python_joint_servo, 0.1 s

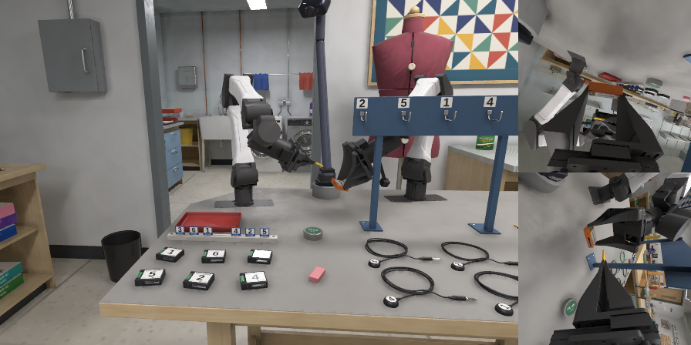R joints 13 -22 134 46 28 30, 203 -102 971, -4 90 -44, 9 44 89, 1. L joints 53 -22 145 5 56 -11, 176 4 895, -5 -85 -52, 98 6 -18, 49. Camera 1100 -304 1152, -97 5 -23, 6 100 -1
right.servo_j([0.230, -0.376, 2.347, 0.808, 0.487, 0.519])
right.gripper.move(0.001)
left.servo_j([0.918, -0.381, 2.533, 0.090, 0.979, -0.201])
left.gripper.move(0.049)

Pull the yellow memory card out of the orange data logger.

right.servo_j([0.228, -0.372, 2.347, 0.833, 0.485, 0.493])
right.gripper.move(0.000)
left.servo_j([0.918, -0.381, 2.533, 0.047, 0.979, -0.201])
left.gripper.move(0.039)
